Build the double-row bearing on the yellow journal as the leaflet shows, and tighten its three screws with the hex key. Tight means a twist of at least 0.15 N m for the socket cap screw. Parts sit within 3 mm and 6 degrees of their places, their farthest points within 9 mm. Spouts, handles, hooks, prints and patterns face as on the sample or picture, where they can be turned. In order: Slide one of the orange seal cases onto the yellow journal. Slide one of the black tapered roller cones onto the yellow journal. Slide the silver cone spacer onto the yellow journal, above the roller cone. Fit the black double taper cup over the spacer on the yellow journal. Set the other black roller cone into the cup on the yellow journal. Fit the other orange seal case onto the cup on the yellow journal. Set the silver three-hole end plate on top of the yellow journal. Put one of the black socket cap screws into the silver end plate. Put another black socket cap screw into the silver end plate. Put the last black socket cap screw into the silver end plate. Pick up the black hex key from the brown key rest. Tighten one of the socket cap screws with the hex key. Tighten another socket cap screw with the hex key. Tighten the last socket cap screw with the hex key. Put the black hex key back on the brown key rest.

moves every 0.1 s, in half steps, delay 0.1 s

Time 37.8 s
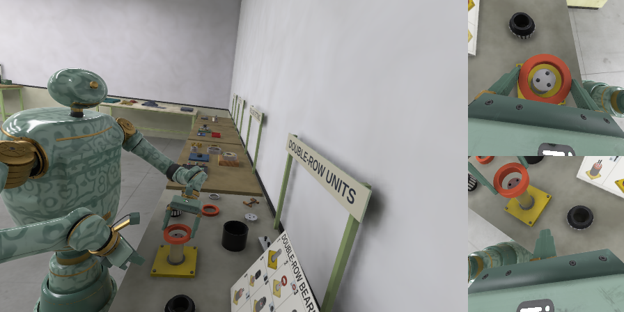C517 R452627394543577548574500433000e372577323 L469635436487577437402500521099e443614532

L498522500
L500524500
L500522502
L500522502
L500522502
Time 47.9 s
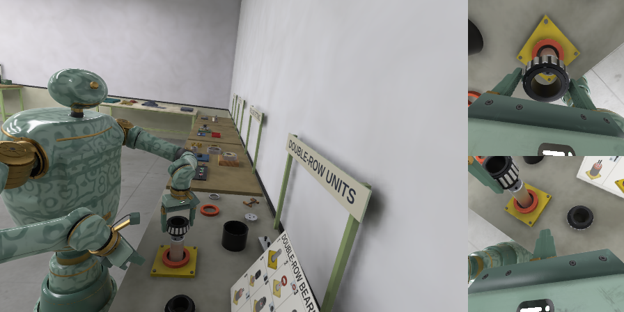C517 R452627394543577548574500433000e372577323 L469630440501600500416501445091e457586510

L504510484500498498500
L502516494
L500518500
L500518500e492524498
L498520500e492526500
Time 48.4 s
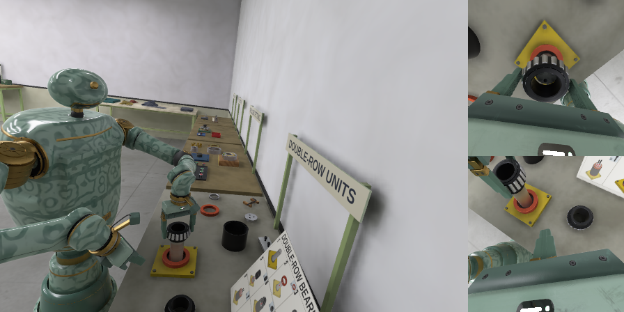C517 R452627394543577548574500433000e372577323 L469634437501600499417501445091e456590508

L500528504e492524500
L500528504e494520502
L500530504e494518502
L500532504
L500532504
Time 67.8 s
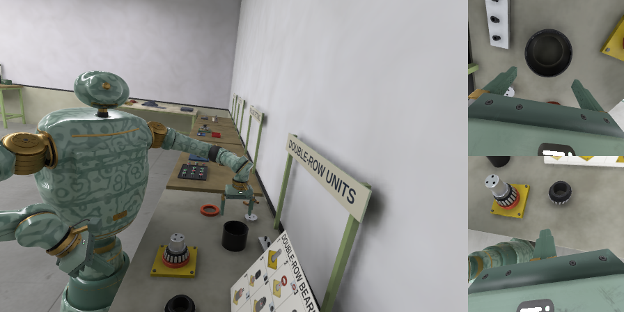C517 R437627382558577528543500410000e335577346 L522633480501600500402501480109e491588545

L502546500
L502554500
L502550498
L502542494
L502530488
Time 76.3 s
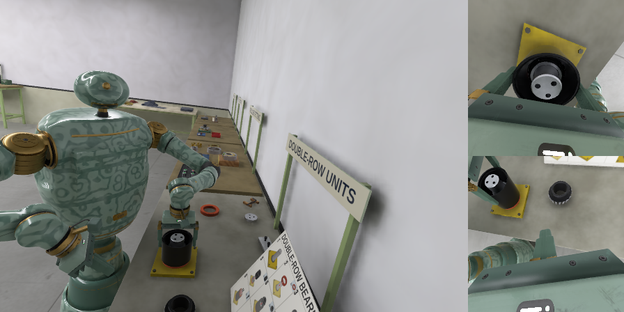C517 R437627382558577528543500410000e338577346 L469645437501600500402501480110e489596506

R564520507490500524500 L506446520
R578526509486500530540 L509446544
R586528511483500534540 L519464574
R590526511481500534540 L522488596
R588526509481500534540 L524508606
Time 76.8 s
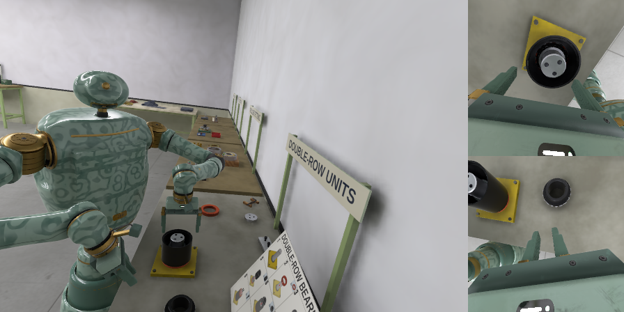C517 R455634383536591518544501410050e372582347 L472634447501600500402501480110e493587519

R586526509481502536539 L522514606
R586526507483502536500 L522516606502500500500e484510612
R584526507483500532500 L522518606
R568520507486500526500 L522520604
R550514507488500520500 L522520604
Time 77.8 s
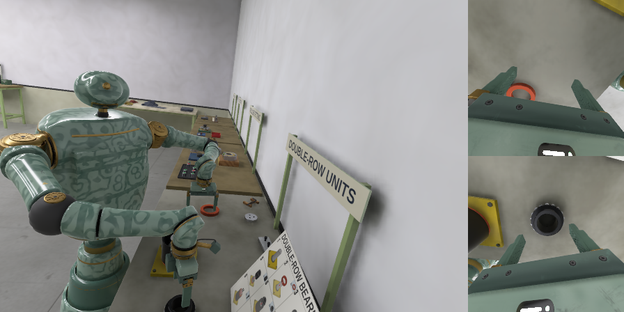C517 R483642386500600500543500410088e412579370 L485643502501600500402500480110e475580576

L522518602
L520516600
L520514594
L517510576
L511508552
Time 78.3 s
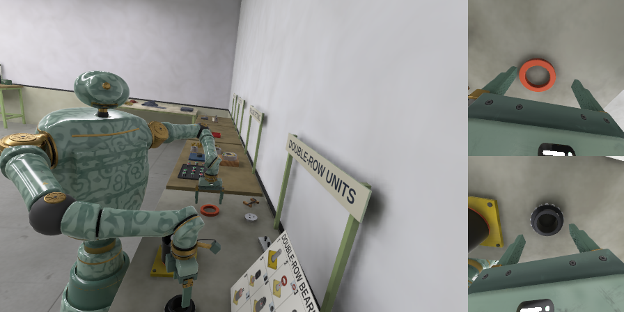C517 R483642386500600500543500410088e412579370 L490647526501600500402501480110e463567589

L506504528
hold
hold
hold
hold
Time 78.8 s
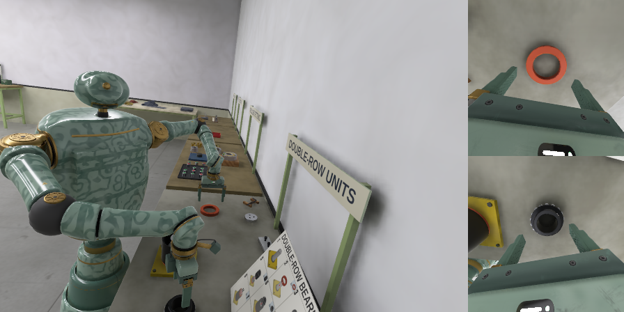C517 R483642386500600500543500410088e412579370 L492648533501600500402501480110e459563591

R500518498
R500538496
R500548498
R500548498
R500544500
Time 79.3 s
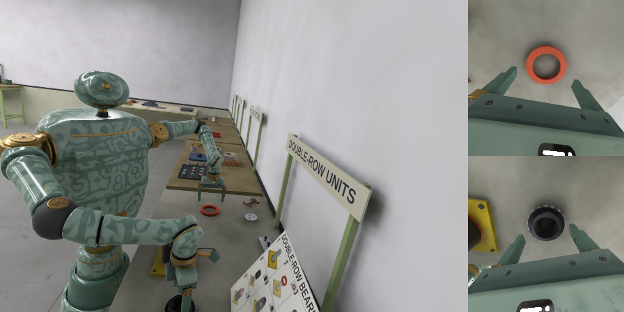C517 R483651385500600500543500410088e413584372 L492648533501600500402501480110e460563591

R498536500
R498520500
hold
hold
R500498500500500500460
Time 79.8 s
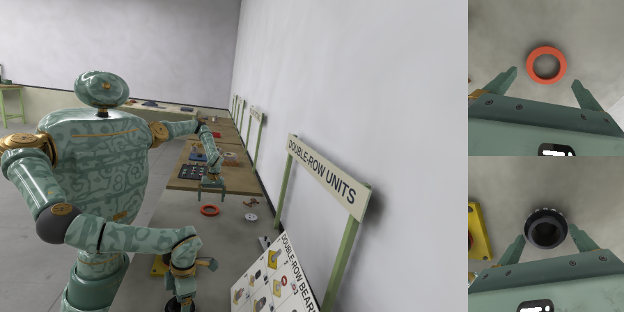C517 R483656385500600500543500410088e413587373 L492648533501600500402501480110e460563591

R500498500500500500460
R500498500500500500460
R500498500500500500490
R500498500500500500490
R500498500500500500490
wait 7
R498496502
hold
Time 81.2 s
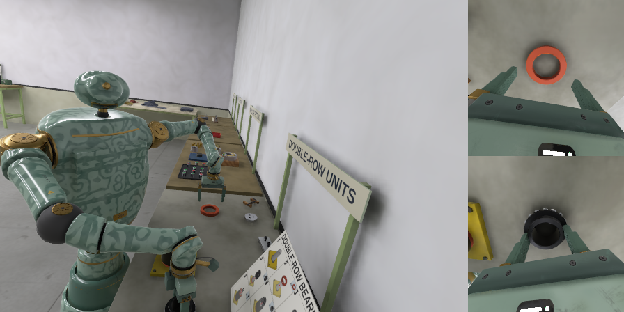C517 R483656385500600500543500410067e413587373 L492649533501600500402501480110e460563591

hold
hold
R498478500
R498456504
R496428518
R489410534e498448482
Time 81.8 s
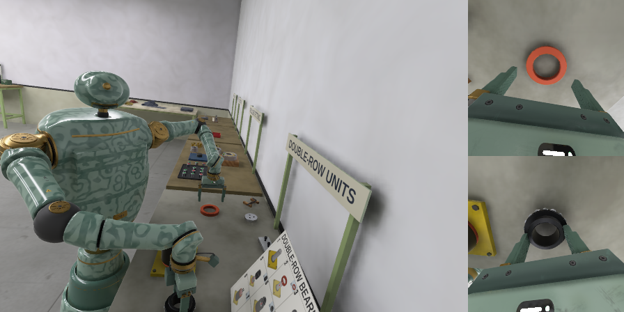C517 R482649386499600500543500410067e412583371 L492648533501600500402501480110e460563591

R483406552e498442484
R479414566e500446490
R475424576e506452498
R473430582e510452506
R473436588e512454512
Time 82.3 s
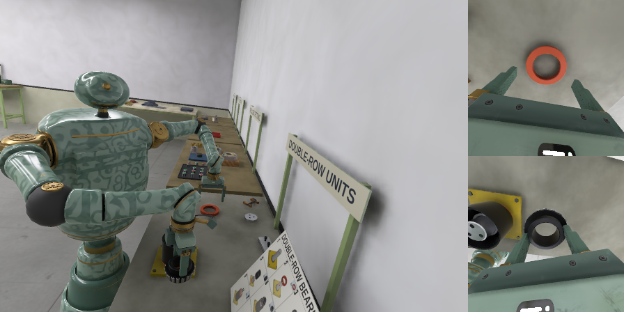C517 R478630401500600500543500410067e413573369 L492649533501600500402501480110e460563591

R471442592e516456518
R468452593e520460524
R468462595e522462530
R468480595
R471500590
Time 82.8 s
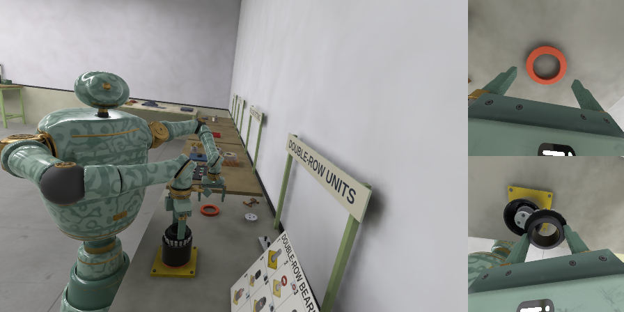C517 R470619427500600500543500410067e418561376 L492648533501600500402501480110e460563591

R477518566
R485526538
R494518516
hold
hold
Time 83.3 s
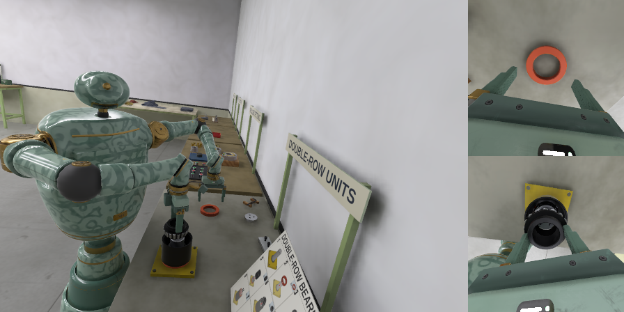C517 R467624437500600500543500410067e421563380 L492649533501600500402501480110e460563591

hold
R504502500
R510512502
R508518502
R502518500
R498520500 L498498500
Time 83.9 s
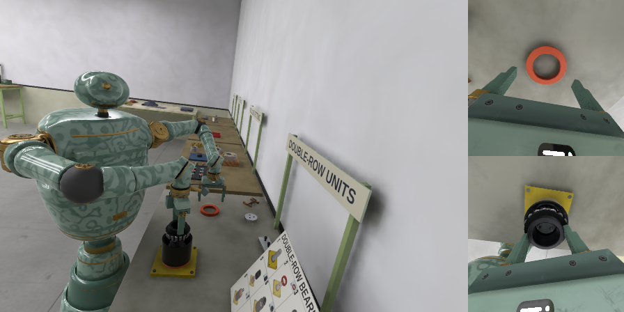C517 R468628437500600500543500410067e422566381 L492649533501600500402501480110e460563591

R498518500
R498520500
R498528500
R500530500
R500528500
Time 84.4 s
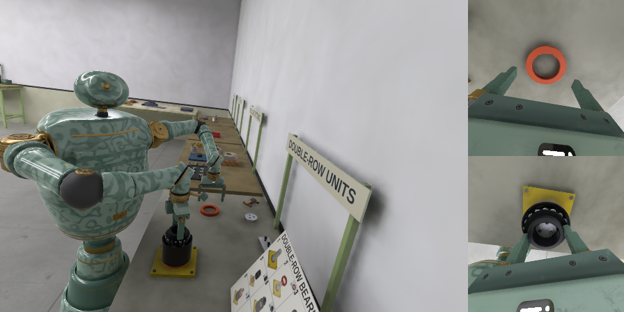C517 R468633437500600500543500410067e422569382 L492648533501600500402501480110e460563591

R498524500
R498522500
R500522500
R500520500
R498514500
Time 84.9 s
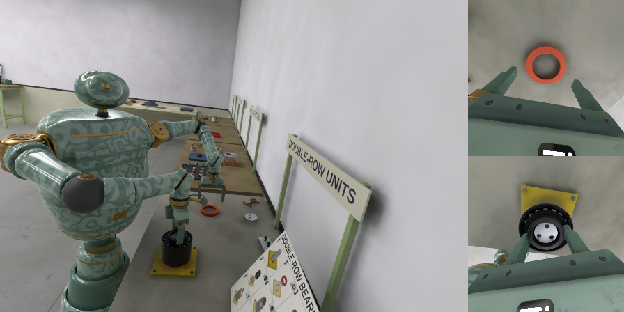C517 R468637437500600500543500410067e422572382 L492648533501600500402501480110e460563591

R498510500
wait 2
R500504500
R500506500500500500510
R500502500500500500508
R500500500
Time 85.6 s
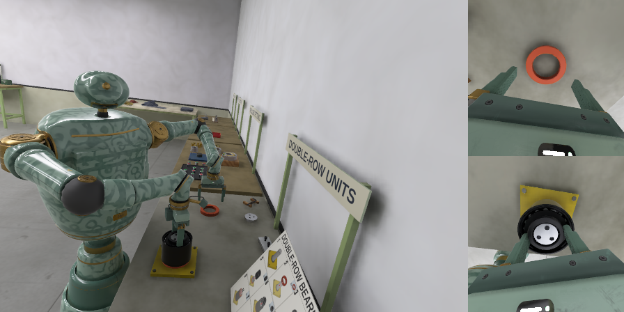C517 R468638437500600500543500410077e422573382 L492648533501600500402501480110e460563591

R498496500
hold
R498498500
hold
hold
hold
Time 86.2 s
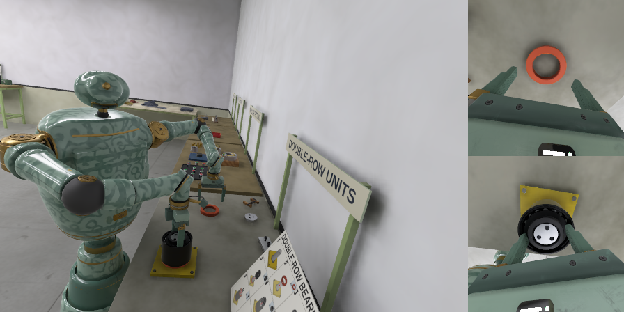C517 R468638437500600500543500410075e422572382 L492648533501600500402501480110e460563591

R498482500 L500518498
R498462496 L500538498
R488446478 L500550498
R477438458 L500548498
R467440437 L500542498
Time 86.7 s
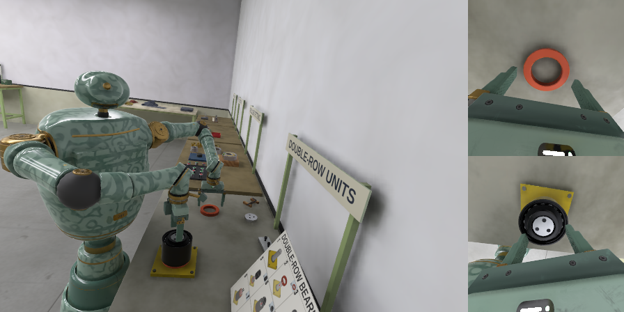C517 R466628433500600500543500410075e419565377 L492658533501600500402501480110e462568589

R461446425 L500534498
R457454419 L498520500
R455458417e435476437 L498506500500498500460
R455460417e435484443 L500500500500498500460
R455458415 L500498500500500500460
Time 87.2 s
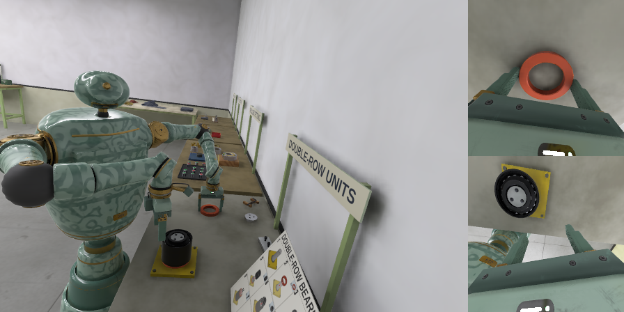C517 R455616412501600500543500410075e403558361 L492663533501600500402501480098e464570588

R457460419 L500498500500500500490
R461460425 L500498500500500500490
R469468441 L500498500500500500490
R477476458
R488488478
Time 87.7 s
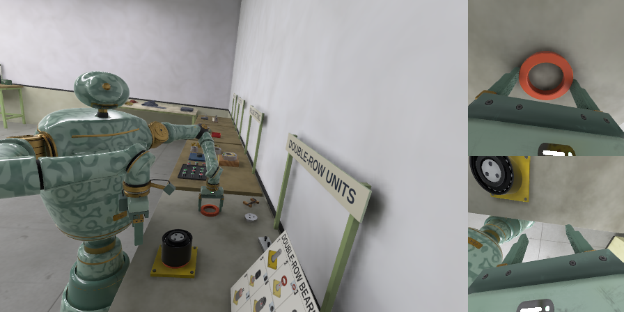C517 R446607395500600500543500410075e388554352 L492663532501600500402501480098e464570588

hold
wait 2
R498498500
hold
hold
L498498500
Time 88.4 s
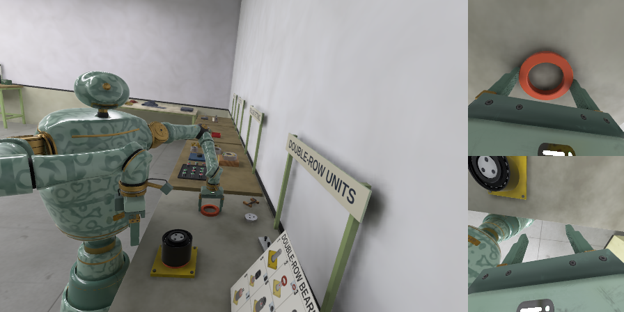C517 R446606394500600500543500410075e387554352 L492663532501600500402500480098e464570588

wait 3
L498478500
L498458494
R498500500 L492438474
L487430450
L481432428
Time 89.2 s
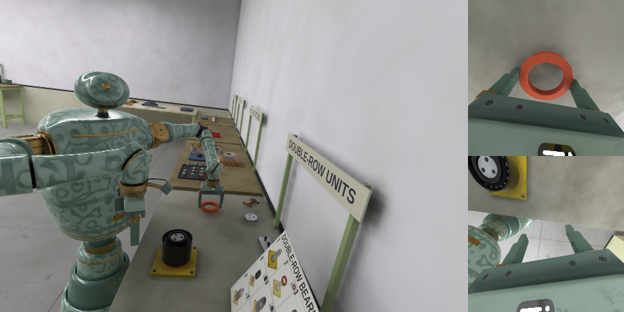C517 R446607394500600500543500410075e387554352 L491653529501600500402501479098e463568588

L479444414
L480454406500502500500
L480458404e559554437
L478462402e563546423
L476468400e565538409
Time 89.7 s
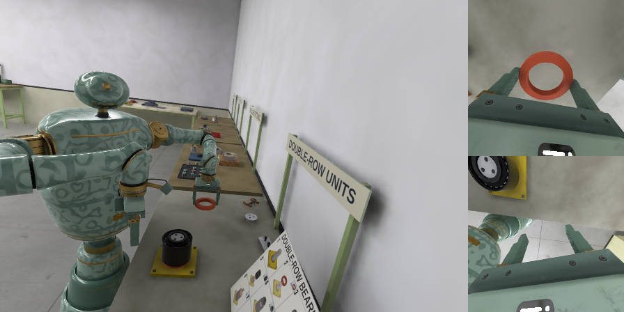C517 R446607394500600500543500410075e387553352 L486639505500600500402500480098e477580575

L476472398e564532401
L478472398e558524395
L476474400
L474476400
L474478398
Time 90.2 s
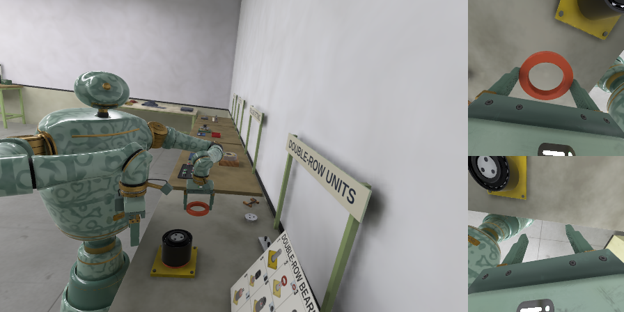C517 R446607394500600500543500410075e387554352 L479633479500600501402500480098e491586546

L476480396
L476482396e514498386
L476484398
L476490400
L476496406
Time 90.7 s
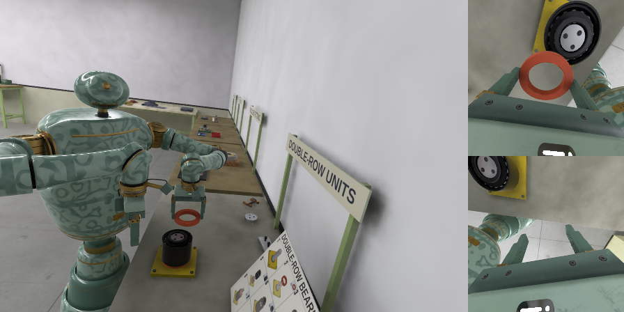C517 R446607394500600500543500410075e387553352 L473628451500600501402501480098e494584516

L481502424
L487506446e487514450
L494506472
hold
hold
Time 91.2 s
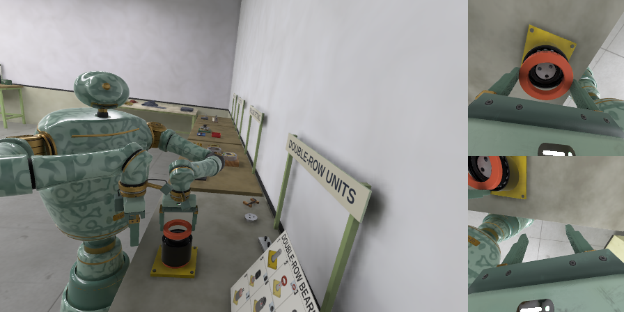C517 R446607394500600500543500410075e387554352 L469629436501600501402501480098e492585504

hold
hold
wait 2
L500500502
hold
hold
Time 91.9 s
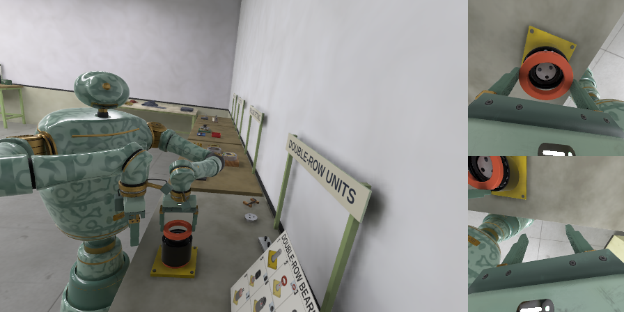C517 R446607394500600500543500410075e387554352 L469629436500600500402501480098e492585504

hold
L498508502
L498520502
L498526500
L500524500
L500520500
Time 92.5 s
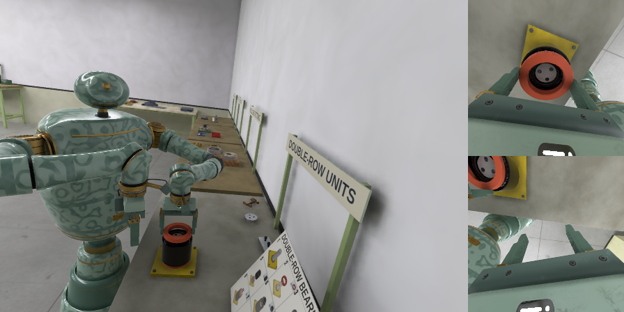C517 R446607394500600500543500410075e387554352 L469633437501600500402501480098e491588505

L500516500
L498514500
L498514502
hold
hold
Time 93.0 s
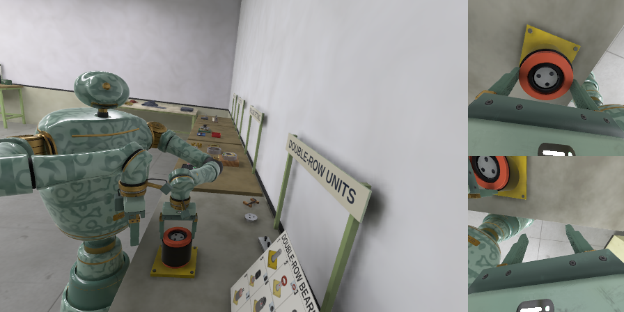C517 R446607394500600500543500410075e387554352 L469637436501600500402501480098e490591505

hold
L500504502
L500502500500500500512
L500500500
hold
L498498502
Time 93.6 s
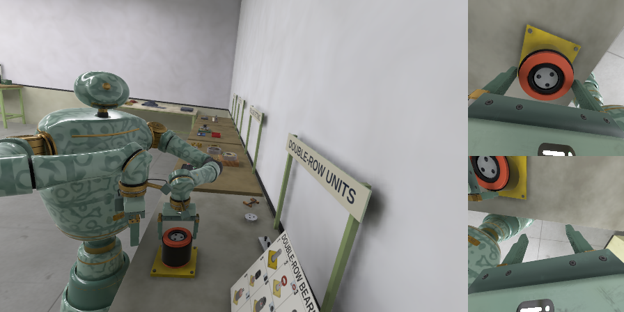C517 R446607394500600500543500410075e387554352 L469637436501600500402501480110e490591505

hold
hold
hold
L500478500
L504458506
L522450528e516468528
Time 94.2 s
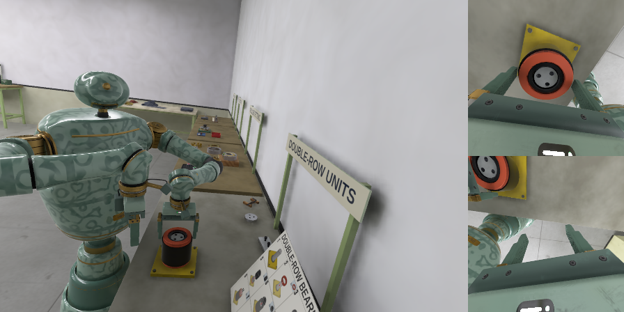C517 R446607394500600500543500410075e387554352 L469634437501600500402501480110e491588505

L543456553e517474556
L561474573e515486580
L569494581500500498500e508500592
L571510585
L571516583502500500477
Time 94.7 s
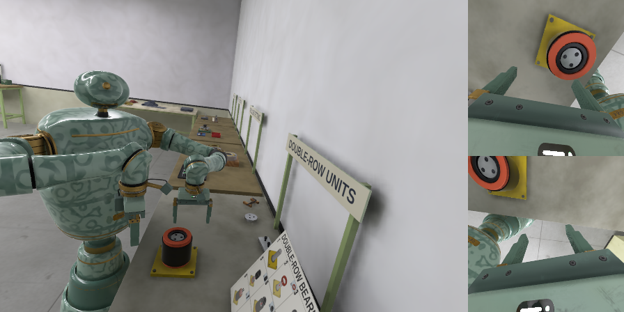C517 R446607394500600500543500410075e387554352 L483628453501600499402501480110e494585526

L569520583
L571522583
L571522583
L569524581e477514570
L569524581e475514564
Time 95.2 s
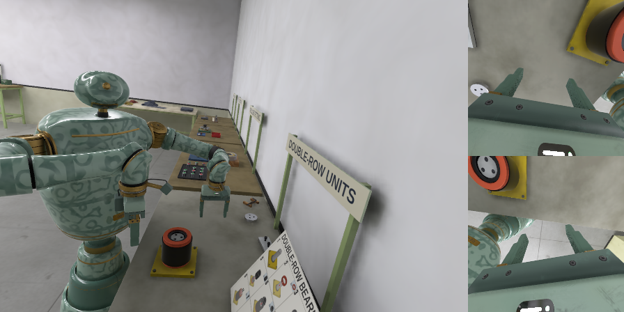C517 R446607394500600500543500410075e387554352 L502633474500600500402500480087e490588547

L569526581
L569524581
L569524581
L569524581
L569524581
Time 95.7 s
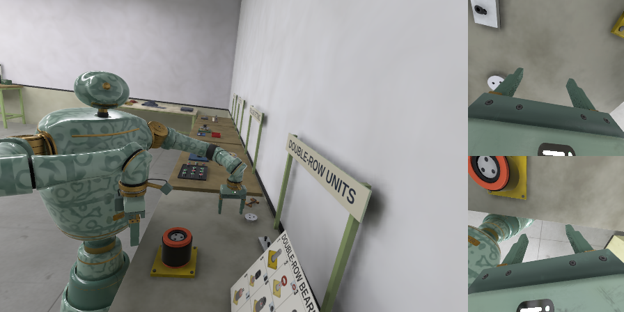C517 R446607394500600500543500410075e387554352 L519639494500600500402500480087e485589558

L571524583
L569522581
L567520579
L565516575
L553514561
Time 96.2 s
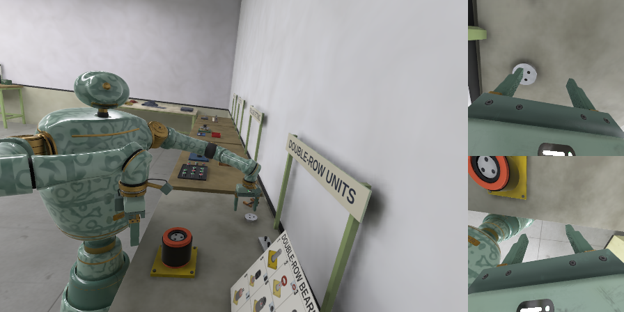C517 R446607394500600500543500410075e387554352 L537646515500600500402500480087e482589563

L537508543
L518504520
L506500506
hold
L498498498498500500500
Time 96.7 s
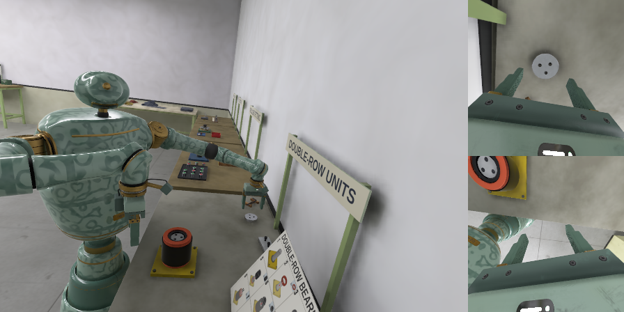C517 R446607394500600500543500410075e387554352 L546648525501600500402501480087e483589562

hold
hold
hold
hold
L502516500
L504536500
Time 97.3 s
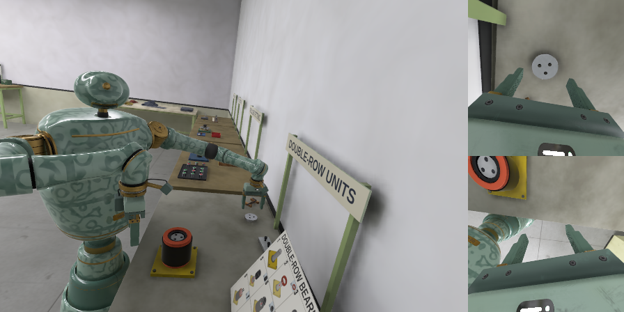C517 R446607394500600500543500410075e387553352 L546649525501600500402501480087e483590562

L502546500
L502546500
L500542500
L500534500
L500518502
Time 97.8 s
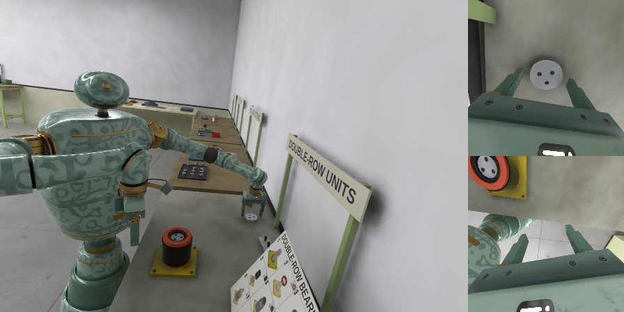C517 R446607394500600500543500410075e387554352 L546660525501600500402501481087e483595559

L500506500
hold
hold
L498498500500498500460
L498498500500498500460
L498498500500500500460
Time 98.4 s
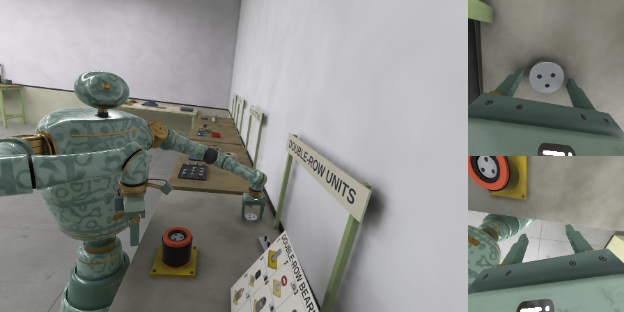C517 R446607394500600500543500410075e387554352 L546661525501600500402501480066e483595559

L500498500500500500490
L500498500500500500490
L500498500500500498490
hold
hold
L500500500500500500500
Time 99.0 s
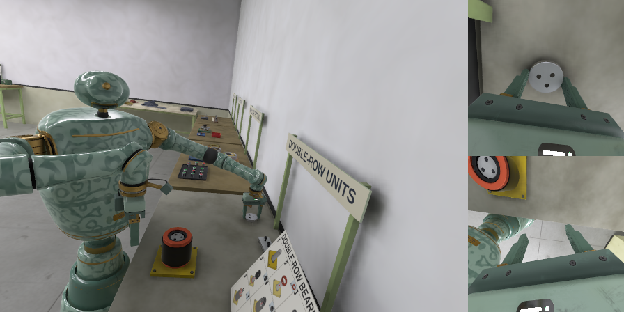C517 R446607394500600500543500410075e387554352 L546661525501600500402501480066e482595559

hold
hold
L494480496
L488460488
L471444468
